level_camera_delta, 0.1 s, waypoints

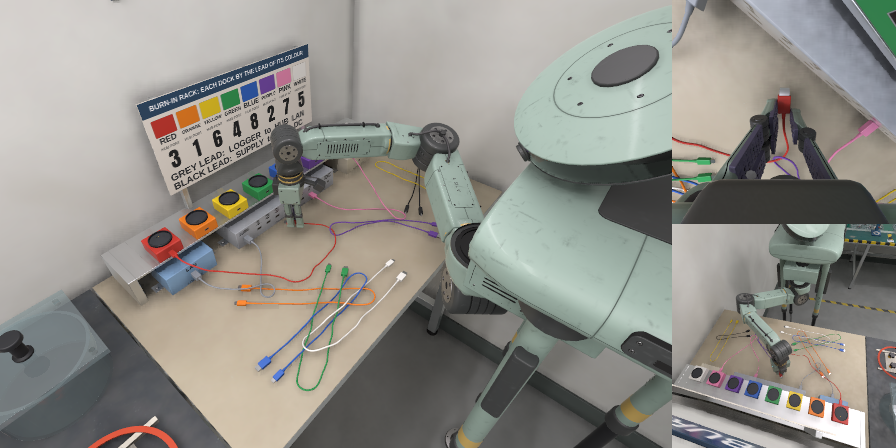R -115 688 782, 1 100 8, 7 -8 99, 15. Base. Camera 1582, 0 67 74, 100 1 0

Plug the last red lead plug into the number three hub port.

R495500495500534500494 B500500500
